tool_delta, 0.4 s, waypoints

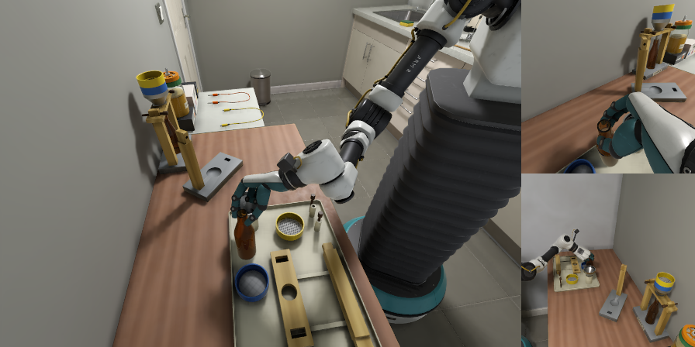R -57 454 334, -44 75 -49, -74 0 67, 20, tips 15 27 125, 24 61 125, 7 62 126, -10 40 61, -21 40 55. Base. Camera 619, -2 69 72, 100 3 0

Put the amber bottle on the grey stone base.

R535512482499504503485t501508498i499497499m500496498r500501499l500501499 B500500500
